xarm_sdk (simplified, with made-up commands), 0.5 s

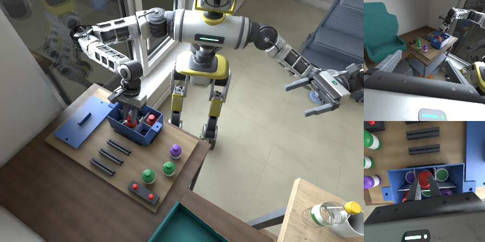R 420 -270 118, 32 -9 -94, -26 -96 0, 23. L 386 300 320, 32 -89 -32, -95 -28 -17, 110. Base. Camera 853 -41 837, -53 -3 -85, -13 99 5
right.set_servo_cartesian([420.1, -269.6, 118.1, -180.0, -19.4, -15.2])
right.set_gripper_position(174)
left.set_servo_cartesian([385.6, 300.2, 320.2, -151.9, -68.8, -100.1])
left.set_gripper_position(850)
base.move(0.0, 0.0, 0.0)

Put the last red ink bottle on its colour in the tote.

right.set_servo_cartesian([419.9, -269.8, 93.2, -179.9, -19.4, -15.2])
right.set_gripper_position(104)
left.set_servo_cartesian([385.5, 300.3, 320.2, -151.9, -68.8, -100.1])
